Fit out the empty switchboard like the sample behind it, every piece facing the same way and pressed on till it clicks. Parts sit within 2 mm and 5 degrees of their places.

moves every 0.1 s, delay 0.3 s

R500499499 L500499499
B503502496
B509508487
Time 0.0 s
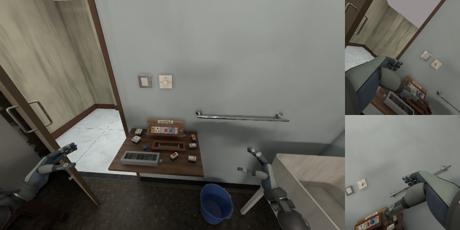C532 R574601327428494569565458564081t513490603i518589604m503590605r489590602e619585229 L409584320582496558558507419080t513510603i518411604m503411605r489410602e385545229 E480532

B519515474
B528522461
R495500502 B537528451
B543533442
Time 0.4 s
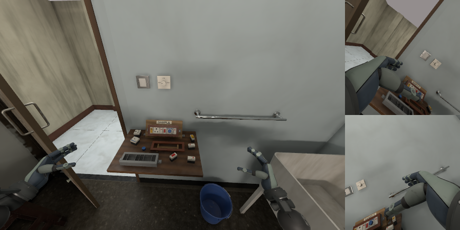C532 R573601327428494569565458564081t513490603i518589604m503590605r489590602e617585231 L409584321582496558558507419080t513510603i518411604m503411605r489410602e383545230 E480532

B548536436
B551537432
L501500500 B552538431
B550537432
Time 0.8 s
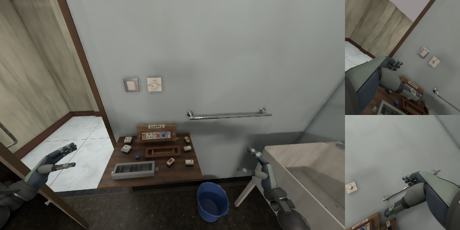C532 R574601327428494569564458564081t513490603i518589604m503590605r489590602e619585230 L409584321581496558558507419080t513510603i518411604m503411605r489410602e385545230 E480532

B547535436
B542531443
B535526452
B526521463
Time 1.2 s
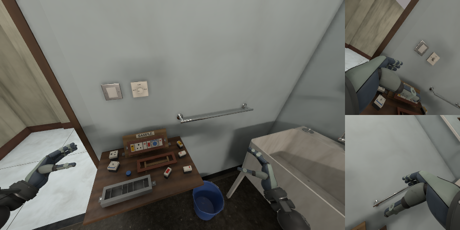C532 R574601327428495569564458564081t513490603i518589604m503590605r489590602e619585229 L409585320582496558558506419080t513510603i518411604m503411605r489410602e386545229 E480532

B518515475
B509507488
hold
hold
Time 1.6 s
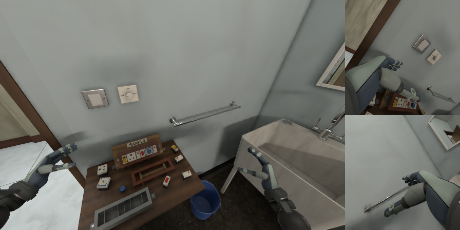C532 R574601326428495569564458564081t513490603i518589604m503590605r489590602e619585228 L410585320582496558558506419080t513510603i518411604m503411605r489410602e386545228 E480532

hold
hold
hold
hold
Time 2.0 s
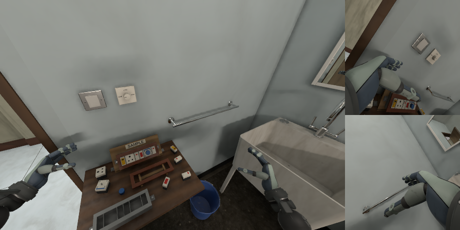C532 R574601326428494569565458564081t513490603i518589604m503590605r489590602e618585229 L409584320582496558558507419080t513510603i518411604m503411605r489410602e384545229 E480532

hold
hold
E503504
E518523
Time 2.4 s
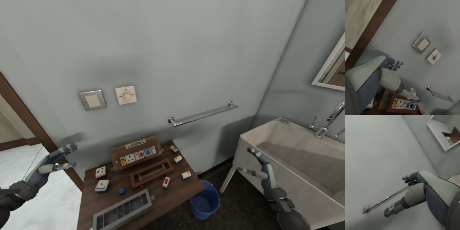C532 R574601327428494569564458564081t513490603i518589604m503590605r489590602e619585229 L409584320582496558558506419080t513510603i518411604m503411605r489410602e385545229 E480532

E539552
E557575
E561580
E547562
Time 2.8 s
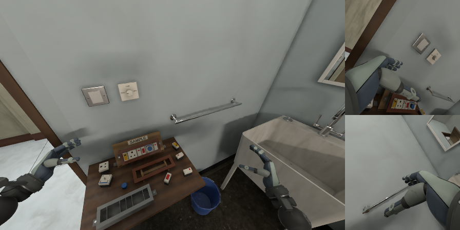C537 R580599322432494574568458560081t513490603i518589604m503590605r489590602e618583222 L415583327585496552553507415080t513510603i518411604m503411605r489410602e385543237 E484536

hold
hold
hold
hold
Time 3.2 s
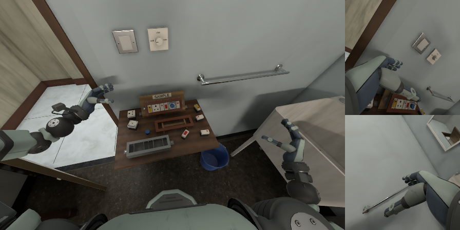C553 R598593306450494586580458544081t513490603i518589604m503590605r489590602e614578200 L438577345594496533533507406080t513510603i518411604m503411605r489410602e389537264 E496553

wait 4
Ri501500500r500491501
Rm501500500r500464495
Ri502500500m502500500r502446473
Rr502457456
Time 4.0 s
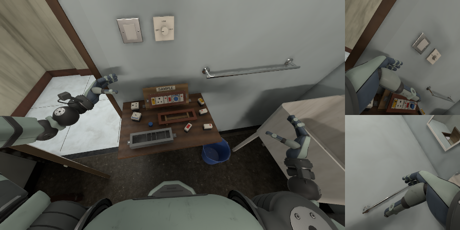C554 R599593305451494587580458543081t513490603i518589604m503590605r489590602e614577199 L440577346595496532532507405080t513510603i518411604m503411605r489410602e390537266 E497554

Rr502480460
hold
hold
R500500502499500500500i500499501r500500498
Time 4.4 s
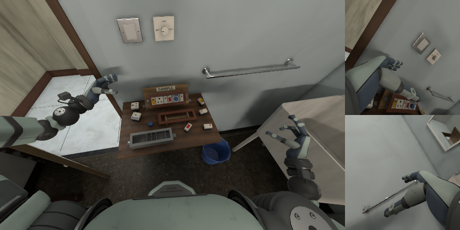C554 R599593305451494587580458543081t513490603i520589604m505590605r491537578e614577199 L440577346595496532532507405080t513510603i518411604m503411605r489410602e390537266 E497554

R498505515494501498500t500503501i500494501m500496500r500500499
R496509531488501497500t500507501i500490501m500493500
R496512544484502497500t500510501i500489500m500490500
R495513551482502496500t500511500m500489500 L500500500
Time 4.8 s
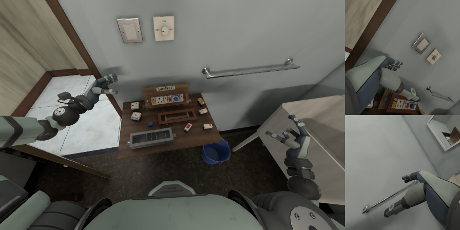C554 R599594306451496587580459543081t513489603i520589605m505590605r491534556e615577201 L440577346595496532532507405080t513510603i518411604m503411605r489410602e390537266 E497554

R486513552481503496500t500511500i500494499m500489500
R475514549481504496500t500506500m500494500
R464514543482505495500t500505500i500495500m500495500
R460514536482505495500t500506500i500497500
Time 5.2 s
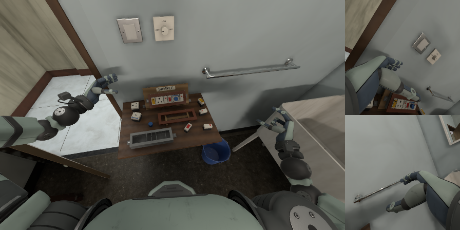C554 R597599323453517587579465550066t513499605i520576606m505579605r491534556e621576213 L440577346595496532532507405080t513510603i518411604m503411605r489410602e390537266 E497554

R470509522486504496500t501523497i500490499m500490498r500500498
R483505508492503497500t500502500i500499500m500498500r500500499
R488503501495502499500
R488503501495501499500r500500501
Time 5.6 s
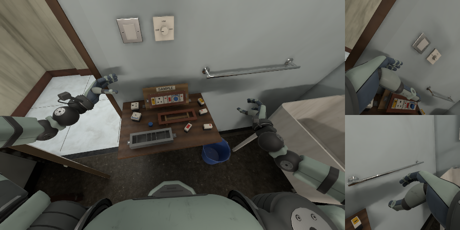C554 R582607344461545580580475554049t513509604i520570605m505571605r491534556e626577242 L440577346595496532532506405080t513510603i518411604m503411605r489410602e390537265 E497554

R488505503495501499500
R486506504495501499500t500498500
R487505504495501498500
R491503502496502498500
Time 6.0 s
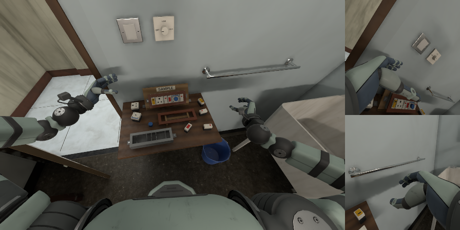C554 R577609345464552577581477553046t513511604i520569605m505569605r491534555e626577247 L440576346595496532532507405080t513510603i518411604m503411605r489410602e390537266 E497554

R496502500497502499500
R499501499
hold
hold
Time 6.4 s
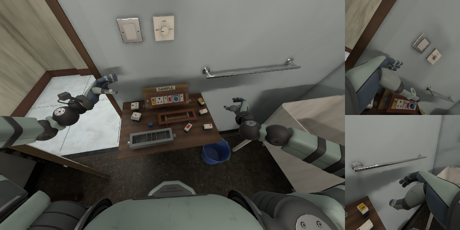C554 R572611347467558574582478553048t513509604i520569605m505570605r491534556e624574258 L440577346595496532532506405080t513510603i518411604m503411605r489410602e390537265 E497554

hold
hold
hold
hold
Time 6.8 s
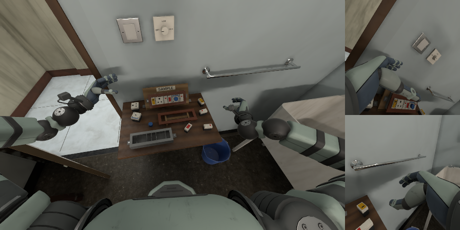C554 R572611347468559574582479553048t513509604i520569605m505570605r491534556e623573259 L440577346595496532532507405080t513510603i518411604m503411605r489410602e390537265 E497554

R500499498
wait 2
R494504502497499500500t500501500i500499500m500499500
R493505505494500499500t500505500i500496500m500495500
R495503508494502498500i500495500
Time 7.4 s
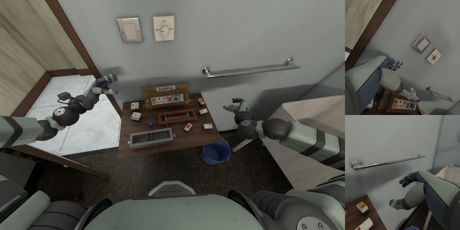C554 R572611347468559574582479553048t513509604i520569605m505570605r491534556e623573260 L440577346595496532532507405080t513510603i518411604m503411605r489410602e390537265 E497554

R496502508494503498500t500505500i500495500m500495500
R496503507494502498500t500504500i500495500m500495500
R494505509492502498500t500504500i500495500m500495500e480484527
R487510516486503497500t500504500i500495500m500495500e467475538
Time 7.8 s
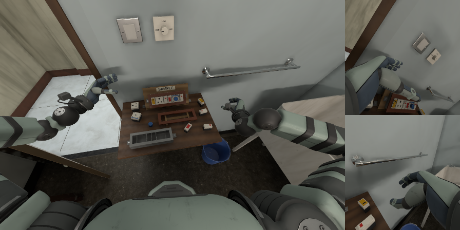C554 R570613349468564570582481554041t513513605i520566605m505566605r491534556e618569272 L440577346595496532532506405080t513510603i518411604m503411605r489410602e390537265 E497554

R481513523481504495500t500504500i500495500m500495500e456471543
R479515527479505494500t500504500i500495500m500495500e449472540
R479516527479506494500t500504500i500495500m500495500e446476535
R479515525479505494500t500504500i500495500m500495500e441482531
